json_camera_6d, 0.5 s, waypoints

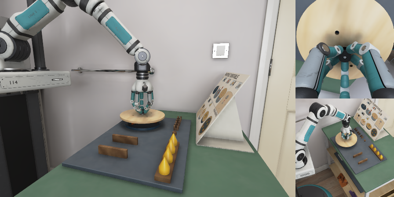R -25 54 780, 0 98 19, -69 -14 71, 23, tips 0 -19 147, 19 -7 147, 12 15 147, -11 16 147, -18 -6 147. Base. Camera 288, 0 -98 -19
{"arm": {"position": [-0.025, 0.054, 0.780], "rotation": [-0.721, 0.133, -0.680, -0.693, -0.140, 0.707], "gripper": 0.023, "thumb": [0.000, -0.019, 0.147], "index": [0.019, -0.007, 0.147], "middle": [0.012, 0.015, 0.147], "ring": [-0.011, 0.016, 0.147], "little": [-0.018, -0.006, 0.147]}, "base": [0.000, 0.000, 0.000]}

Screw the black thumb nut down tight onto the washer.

{"arm": {"position": [-0.025, 0.054, 0.780], "rotation": [-0.959, -0.059, 0.277, 0.283, -0.181, 0.942], "gripper": 0.007, "thumb": [0.000, -0.007, 0.140], "index": [0.004, -0.001, 0.138], "middle": [0.001, 0.001, 0.138], "ring": [-0.002, 0.003, 0.138], "little": [-0.004, -0.002, 0.139]}, "base": [0.000, 0.000, 0.000]}
